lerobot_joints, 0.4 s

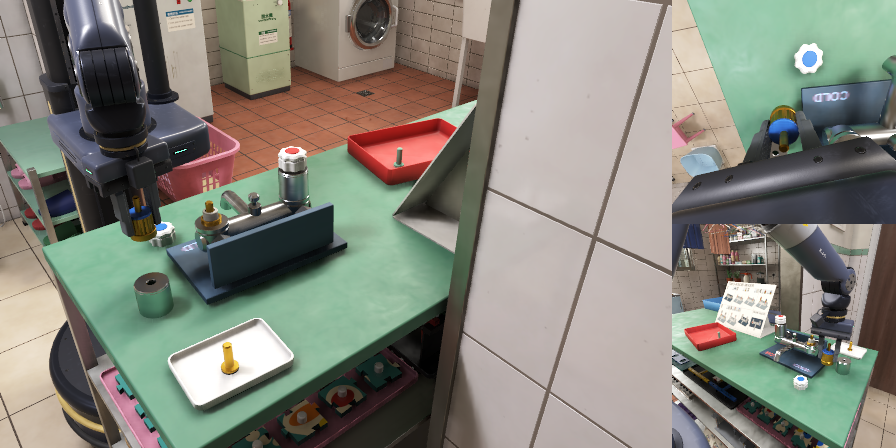R joints 16 42 80 1 58 -25, 531 -135 96, 0 1 -100, -15 99 1, 35. Torso joints 525. Base. Camera 1280 -358 552, -66 53 -54, 63 78 1
{"j1.pos": 16.2, "j2.pos": 41.7, "j3.pos": 80.1, "j4.pos": 0.7, "j5.pos": 58.3, "j6.pos": -25.0, "grip.pos": 32, "t1.pos": 525.4, "forward.pos": 0.0, "left.pos": 0.0, "turn_left.pos": 0.0}

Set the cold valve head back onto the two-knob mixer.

{"j1.pos": 10.2, "j2.pos": 39.3, "j3.pos": 72.0, "j4.pos": 0.4, "j5.pos": 68.9, "j6.pos": -36.0, "grip.pos": 23, "t1.pos": 525.5, "forward.pos": 0.0, "left.pos": 0.0, "turn_left.pos": 0.0}
